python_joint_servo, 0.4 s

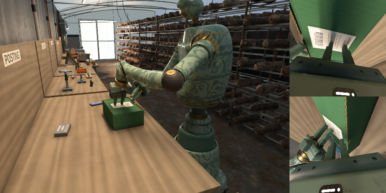R joints 34 6 -62 104 29 -55 -46, 434 163 117, 48 75 -44, -45 -22 -86, 14. L joints 59 48 -58 101 97 -91 5, 514 217 103, 19 -28 -94, 91 41 6, 29. Torso joints 331. Base. Camera 359 1227 457, 1 -95 -30, -100 -1 0
right.servo_j([0.589, 0.108, -1.077, 1.813, 0.502, -0.962, -0.797])
right.gripper.move(0.014)
left.servo_j([1.024, 0.844, -1.013, 1.770, 1.698, -1.593, 0.093])
left.gripper.move(0.029)
torso.move(0.331)
base.move(0.000, 0.000, 0.000)

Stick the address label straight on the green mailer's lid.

right.servo_j([0.557, 0.133, -1.062, 1.873, 0.508, -0.992, -0.800])
left.servo_j([1.019, 0.882, -1.030, 1.905, 1.687, -1.608, 0.203])
